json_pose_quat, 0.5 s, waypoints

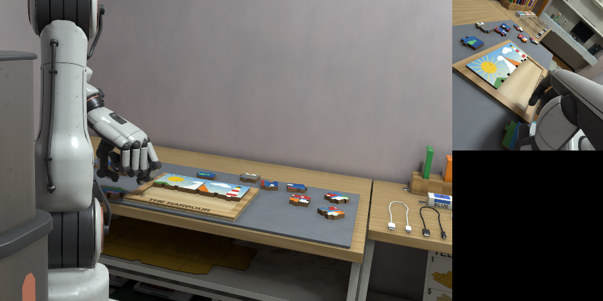R 471 101 43, 1 -3 -100, 6 -100 3, 27, tips 24 33 155, 24 101 157, 9 62 105, -14 57 94, -31 56 84. Base. Camera -592 -445 434, 93 27 -24, 29 -95 8
{"arm": {"position": [0.471, 0.101, 0.043], "rotation": [0.015, 0.999, 0.030, 0.005], "gripper": 0.027, "thumb": [0.024, 0.033, 0.155], "index": [0.024, 0.101, 0.157], "middle": [0.009, 0.062, 0.105], "ring": [-0.014, 0.057, 0.094], "little": [-0.031, 0.056, 0.084]}, "base": [0.000, 0.000, 0.000]}

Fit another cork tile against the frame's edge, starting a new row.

{"arm": {"position": [0.452, 0.140, 0.028], "rotation": [0.007, 0.999, 0.034, 0.001], "ring": [-0.014, 0.058, 0.094], "little": [-0.030, 0.056, 0.085]}}
